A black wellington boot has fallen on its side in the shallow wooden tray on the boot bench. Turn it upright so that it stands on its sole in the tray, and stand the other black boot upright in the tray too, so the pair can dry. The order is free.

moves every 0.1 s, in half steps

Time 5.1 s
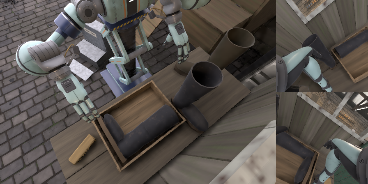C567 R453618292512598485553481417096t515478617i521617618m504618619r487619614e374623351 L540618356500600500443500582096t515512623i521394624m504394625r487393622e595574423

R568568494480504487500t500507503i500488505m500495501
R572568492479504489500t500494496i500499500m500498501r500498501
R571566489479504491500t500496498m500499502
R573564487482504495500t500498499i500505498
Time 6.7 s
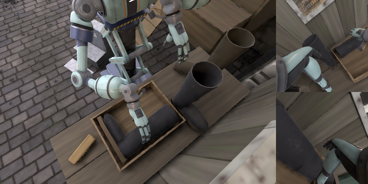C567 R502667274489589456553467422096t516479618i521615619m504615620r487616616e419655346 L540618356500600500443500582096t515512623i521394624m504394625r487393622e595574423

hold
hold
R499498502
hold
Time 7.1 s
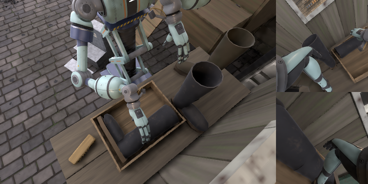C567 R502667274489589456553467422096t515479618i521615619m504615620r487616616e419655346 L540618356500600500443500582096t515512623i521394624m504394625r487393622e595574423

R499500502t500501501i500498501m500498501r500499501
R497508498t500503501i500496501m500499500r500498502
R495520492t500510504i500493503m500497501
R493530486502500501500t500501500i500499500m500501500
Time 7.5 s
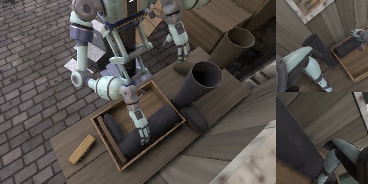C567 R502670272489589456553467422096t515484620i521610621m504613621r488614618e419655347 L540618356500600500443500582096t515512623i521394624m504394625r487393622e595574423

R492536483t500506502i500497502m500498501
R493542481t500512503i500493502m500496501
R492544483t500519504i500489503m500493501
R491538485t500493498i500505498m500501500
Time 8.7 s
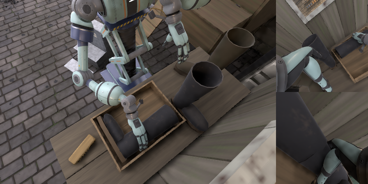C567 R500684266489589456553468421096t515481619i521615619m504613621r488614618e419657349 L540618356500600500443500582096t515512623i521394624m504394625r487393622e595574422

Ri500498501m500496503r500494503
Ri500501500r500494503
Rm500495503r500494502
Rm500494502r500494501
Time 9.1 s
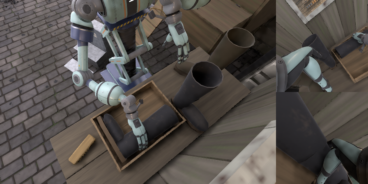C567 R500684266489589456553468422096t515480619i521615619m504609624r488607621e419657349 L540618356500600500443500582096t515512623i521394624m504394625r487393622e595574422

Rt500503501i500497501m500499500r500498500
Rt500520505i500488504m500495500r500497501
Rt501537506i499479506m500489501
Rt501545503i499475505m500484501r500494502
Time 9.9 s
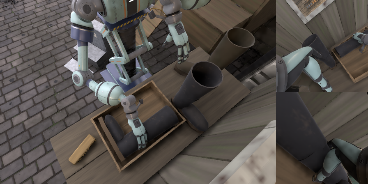C567 R500684266489589456553467422094t516495623i521605623m503604625r487602623e418658349 L540618356500600500443500582096t515512623i521394624m504394625r487393622e595574422

R499496502503502499500
R504484505502504497500
R509466508500508493500
R515442510498512489500t498532499m501487501e535494487
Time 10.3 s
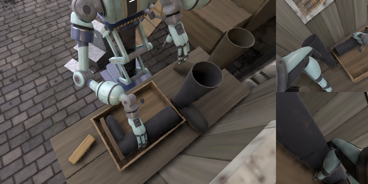C567 R500682266490589456550466420090t516497624i521603623m504602625r488600623e419658349 L540618355500600501443500582096t515512623i521394624m504394625r487393622e595574422

R520420513496518483500r500497500e543494485
R523404512493522478500
R521404511492524476500t496530499r500501500
R521408509492524476500i500483503r499507499
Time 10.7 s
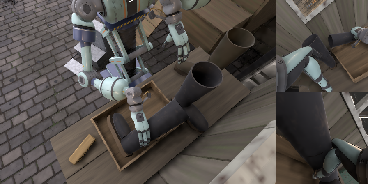C567 R505666268498588453531456416086t518500624i521601624m505600626r488598623e426659349 L540618355500600500443500582096t515512623i521394624m504394625r487393622e595574422

R518416505492526476500
R515424503492524476500t495543495i500467501m500474497r500497500
R512428503492524476500t496546494r500495501
R509436501491524477500e555490493
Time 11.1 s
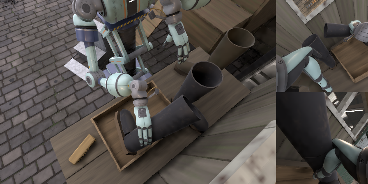C567 R510649268508584447502447415081t517499624i521596625m505595626r487599623e436659349 L540618355500600500443500582096t515512623i521394624m504394625r487393622e595574422

R508444498491524477500i500472500r500497500e552490493
R507452497492524476500e550490497
R504458498492524476500t497547493m500480498e550492499
R499462497492524476500t498547493r500497500e548492500
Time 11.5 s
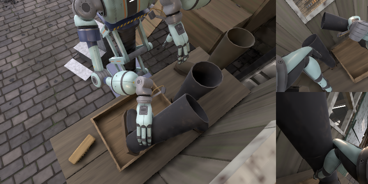C567 R511640266513578440477443421078t514500624i522594625m505593626r488596623e444659350 L540618355500600500443500582096t515512623i521394624m504394625r487393622e595574422

R497468498492524476500e545492501
R495474497495524475500
R492480497495524475500t502546494r500497500
R491484496495526475500
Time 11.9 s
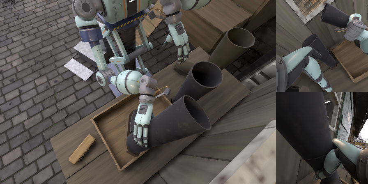C567 R511637264517572433452446430077t511501624i522594625m505593626r488593623e451659351 L540618355500600500443500582096t515512623i521394624m504394625r487393622e595574422

R489488498495526475500e526486493
R486492500495524475500t504545494i499476500r500497499e516482486
R481496500497524475500e517486489
R482502502500526474500e518486490
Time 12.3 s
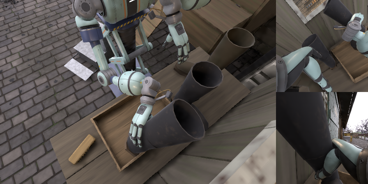C567 R508637262517566427430456443077t511502624i521594625m504593626r487591622e453658351 L540618355500600501443500582096t515512623i521394624m504394625r487393622e595574422

R481506504500526474500t505545494m500480498r500495500e515486491
R478510505499526476500e518490498
R475514505500526474500t506545494r500494500
R474518507501524472500
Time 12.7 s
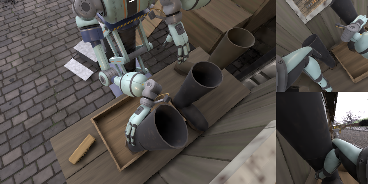C567 R504641262516562423414471459077t511502624i521594625m504593626r487591622e455658352 L540618355500600500443500582096t515512623i521394624m504394625r487393622e595574422

R472518510501524472500t507545494
R470522514503526473500
R471524515503524473500
R472522513502522475500t508544494m499480498r500494500
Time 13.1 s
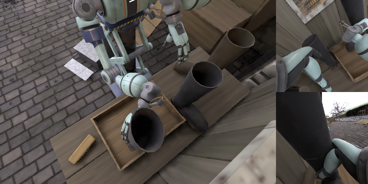C567 R498647264514560421404489475076t511502624i521594625m504593626r487590622e458661356 L540618355500600501443500582096t515512623i521394624m504394625r487393622e595574422

R475520512504518479500
R481514511504514483500
R486506510503508488500t509544494i499476500
R492498509502504494500
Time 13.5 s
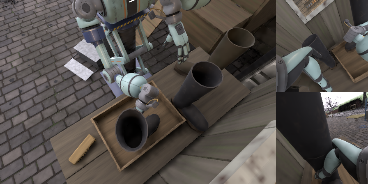C567 R494651265513560421401499483076t512502624i520594625m503593626r487590622e459662358 L540618355500600501443500582096t515512623i521394624m504394625r487393622e595574422

R496494507
R498492506501500496500
hold
hold
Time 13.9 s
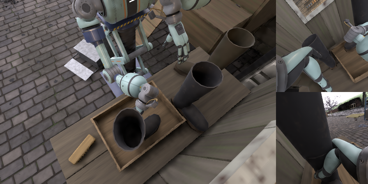C567 R494651265513560421401499483076t513502624i520594625m503593626r487590622e459663359 L540618355500600500443500582096t515512623i521394624m504394625r487393622e595574422

hold
hold
hold
R497488508
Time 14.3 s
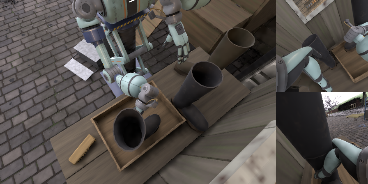C567 R494651265513560421401499483076t513502624i520594625m503593626r487590622e459663359 L540618355500600500443500582096t515512623i521394624m504394625r487393622e595574422

hold
Ri500476500r501494501
hold
hold
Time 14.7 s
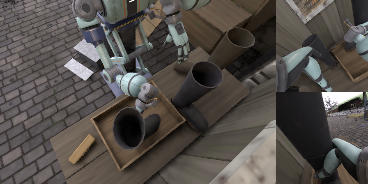C567 R494650266513560421401499483076t513502624i520594625m503593626r487590623e459663359 L540618355500600500443500582096t515512623i521394624m504394625r487393622e595574422

R503506502501496498500i500477500r500495500
R507520500503492499500e499496494
R506532502504492501500
R503532502503494499500
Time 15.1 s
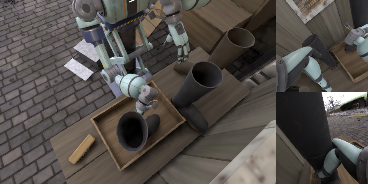C567 R496657265516561423402498479076t514502624i520594625m503593626r486590623e457664359 L540618355500600500443500582096t515512623i521394624m504394625r487393622e595574422

R502528504
R499520504
R497510505
R497504505
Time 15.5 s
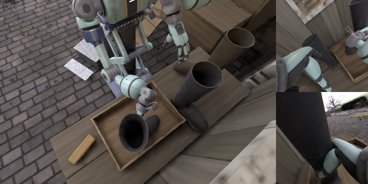C567 R496661265516561422403498478076t514502624i520594625m503593626r486590623e456665361 L540618355500600500443500582096t515512623i521394624m504394625r487393622e595574422

hold
hold
hold
R497506501500500500500t503533497i500482501m500485499r500497500 L500492500497500501500t500499501i500501501m500502500r500502500
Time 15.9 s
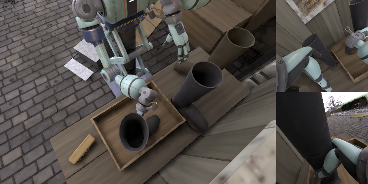C567 R497661265516561422403497478076t515502624i521594625m503593626r487589623e456665361 L540618356500600500443500582096t515512623i521394624m504394625r487393622e595574422

Rt501511501i500494501m500495500r500499500 L501484498496500499500t500495501i500505501m500505500r500505500
R496506502t499500500i500501500m500501500r500501500 L503476495493502500500t500492501i500508501m500508500r500508500
Rt499500500 L505472492491502499500t500490501i500510501m500510500r500510500
Rt499501500i499501500m499501500r500501500 L509464489488502500500t500490500i500510500m500511500r500511500
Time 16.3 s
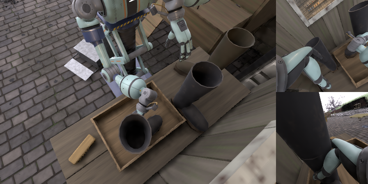C567 R497662265516561422403497478084t516497624i521596625m504595626r487591622e456665361 L541613354500600495444505583083t515502624i521405626m504404625r488403622e595573424

R496502502t499502500r500501500 L511458486487502498500t500489500i500510500m500511500r500511500
Rt499502500i499502500m500502500r500503500 L518452480487502498500t500489500i500510500m500511500r500511500
Rt498498501i499501501m500505500r500507500 L519450474484502499500t500489500i500511500m500511500r500511500
Rt498496500i499505499m500509499r501512499 L521450471483502496500t500489500i500511500m500511500r500511500
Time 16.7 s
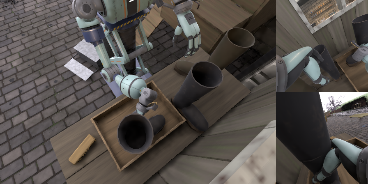C567 R497662265516561422403498478096t515489623i521604624m503601626r487597622e456665361 L546603348501599484446514583056t515489624i521418626m504417625r488417622e597571427

R495500504t498494499i500508498m500514497r501513499 L523454468486502496500t500496500i500502500m500501500r500505500
R492496512t499494498i500511495m501512495r501512497 L528458464486502496500t501481498i500509499m500505499r500505500e502500504
R488492526t500491495i500513493m501510494r500510495 L531464460487500494500t500501500i500502500m500502500r500502500e502500501
R476488544498496499500t499488493i500511493m500507494r500509495 L532470459488498492500t500499500i500503500m500505500r500503500e497504493
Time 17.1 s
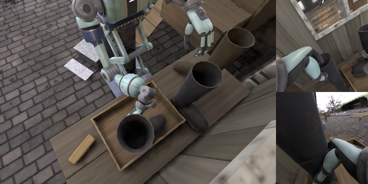C567 R495661268517561422403498478096t514479619i520614620m504615621r488613618e455667363 L553595339505597475447524581041t516479624i521425625m504423625r488423622e597569429

R461488556498492499500t501493496i500505496m500504497r500506496 L531476456490498493500r500501500e494508487
R438496555498484496500t501499499i501501498m500501499 L532482454493498493500
R416502545495476492500i501499499m500499501e397532538 L533486452494498491500
R401508524493472493500t501503501i501501498e373524537 L533494450495496492500
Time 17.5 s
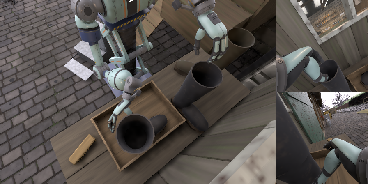C567 R481661278529558424407501464096t515476617i521613621m504617619r488617616e439674371 L561592329511595470447531579042t515482624i521424625m504425625r488424622e596569427

R395510503491468492500i500502498e367510533 L533498450497496491500
R397512486492468490500i500503497e368494527 L533504450498494489500
R400510473492468490500i500503497e374478518 L533510450499494490500
R402504460493470493500i500503497e385464509 L532514451501494491500
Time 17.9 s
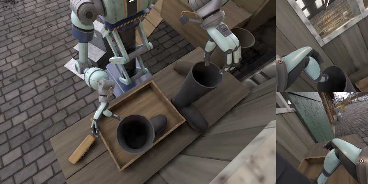C567 R460663274551551430418503443096t515477618i521612621m504617619r488617616e408674379 L569593317519594471446535577042t515482624i521424625m504425625r488424622e592569422

R406502453493472493500i500503497e397454500 L531520453501494491500
R421498453494476491500i500504497e419452488 L526520460501494491500
R436496459494480494500i500504497 L521522471502496494500
R452492467496484495500i500504497 L515520481502498497500
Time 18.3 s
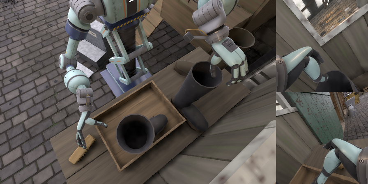C567 R445663264564545438429504430096t515478618i521612621m504617619r488617616e387663380 L575598309525593473446536576042t515482624i521424625m504425625r488424622e588571416

R468492477498490496500i501504497 L509516489502498497500
R483494489498496499500i501504497 L502508497
Ri501504497
Ri500504497 L498498503
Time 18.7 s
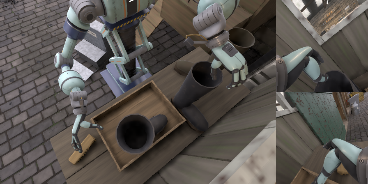C567 R442662261567544440432504427096t515478618i521612621m504617619r488617616e383660379 L576600307526593474446536576042t515482624i521424625m504425625r488424622e588573415

Ri500504497
Ri500504497
Ri500504497
R499502502i500504497
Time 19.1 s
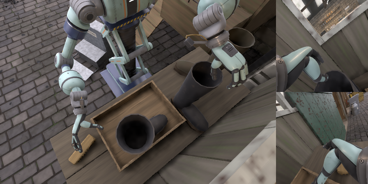C567 R442662261567544440431504427096t515478618i521612621m504617619r488617616e383660379 L576600307526593474446536576042t515482624i521424625m504425625r488424622e588573415

R499504502i500504497 L496496507
Ri500504497
Ri500503497
Ri500503497
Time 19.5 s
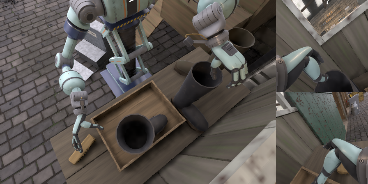C567 R442663261567544440431504427096t515478618i521612621m504617619r488617616e384660379 L575599308526593474446536576042t515482624i521424625m504425625r488424622e588573415

Ri500504497
Ri501504497 L499506502500498500500t500497500i500503500m500503500r500503500
Ri501504497 L499522502500496500500t500495500i500505500m500505500r500505500
Ri501504497 L499540502500496500500i500505500r500505500
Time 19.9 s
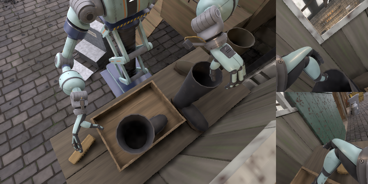C567 R442663261567544440431504427096t515478618i521612621m504617619r488617616e384660379 L575603308527593475444536575036t516479624i521428625m504428625r488427622e588574415

Ri500504497 L501550503500496500500t499496500i500505500m500505500r500505500
Ri500504497 L501548503t499496500i500505500m500505500r500505500e498530489
Ri500504497 L501538503t500496500i500505500m500505500r500505500
Ri500504497 L498522503t500496500i500505500m500505500r500505500
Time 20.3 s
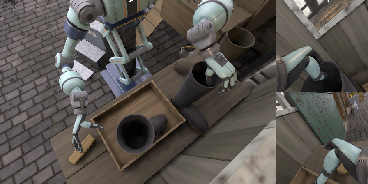C567 R442663261567544440431504427096t515478618i521612621m504617619r488617616e384660379 L576612308527593475443536574025t515474624i521434625m504434625r488433622e589578414

Ri500504497 Lt500496500i500505500m500505500r500505500
Ri500504497 Lt500496500i500505500m500505500r500505500
Ri500504497 Lt500495500i500506500m500505500r500505500
Ri500504497 Lt500496500i500506500m500505500r500505500
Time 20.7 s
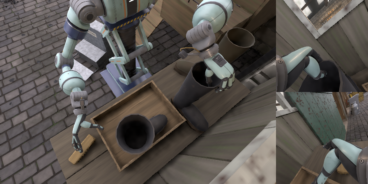C567 R442663261567544440431504427096t515478618i521612621m504617619r488617616e384660379 L576613308527593475443536574014t515469624i521440626m504440625r488440622e589579414

Ri500503497 Lt500495500i500506500m500505500r500505500
Ri501503497 Lt500495500i500506500m500505500r500505500
Ri501503497 Lt500495500i500506500m500505500r500505500
Ri501504497 Lt500495500i500505500m500505500r500505500
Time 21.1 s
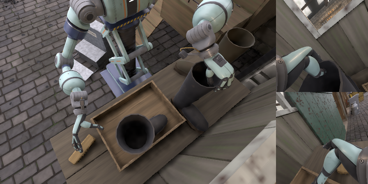C567 R442663261567544440431504427096t515478618i521612622m504617619r488617616e384660379 L576613308527593475443536574003t515464625i521445627m504446626r488446622e589579414

Ri500504497 Lt500495500i500502499m500504500r500504500
Ri500504497 Lt500494498i499508497m500502499r500504500
Ri500504497 Lt503478490i498518492m500505496r500505500
Ri500504497 Lt506463479i498525487m501508494
